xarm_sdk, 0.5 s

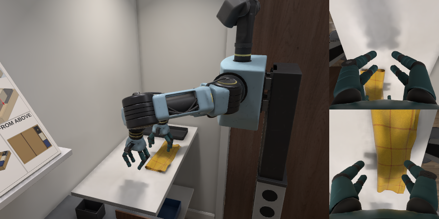R 427 -32 65, 6 1 -100, -100 -4 -6, 84, tips 18 -50 131, 19 50 131, -19 50 131, -19 -50 131. L 440 201 100, 7 0 -100, 100 4 7, 31, tips 18 23 131, 19 -24 131, -19 -23 131, -19 23 131. Base. Camera -37 970 702, 37 -85 -37, -92 -39 -3
right.set_servo_cartesian([427.2, -31.8, 64.7, -176.5, 0.2, -87.8])
right.set_gripper_position(636)
right.move_thumb(18.3, -49.7, 131.0)
right.move_index(18.6, 50.2, 131.5)
right.move_middle(-18.6, 49.9, 131.2)
right.move_ring(-18.6, -49.7, 131.0)
left.set_servo_cartesian([439.9, 200.7, 100.4, 176.0, 0.0, 92.5])
left.set_gripper_position(233)
left.move_thumb(18.3, 23.3, 130.8)
left.move_index(18.6, -23.6, 130.9)
left.move_middle(-18.6, -22.7, 131.4)
left.move_ring(-18.6, 22.9, 130.9)
base.move(0.0, 0.0, 0.0)

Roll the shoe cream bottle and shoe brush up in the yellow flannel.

right.set_servo_cartesian([415.9, -32.1, 19.7, -180.0, 0.3, -88.2])
right.set_gripper_position(531)
right.move_thumb(18.3, -41.6, 131.0)
right.move_index(18.6, 43.2, 131.5)
right.move_middle(-18.6, 41.2, 131.2)
right.move_ring(-18.6, -40.9, 131.0)
left.set_servo_cartesian([440.0, 200.6, 100.4, 176.0, 0.0, 92.5])
left.move_thumb(18.3, 24.1, 131.0)
left.move_index(18.6, -23.7, 131.2)
left.move_middle(-18.6, -22.9, 131.6)
left.move_ring(-18.6, 23.4, 131.6)
base.move(0.0, -0.1, 0.0)
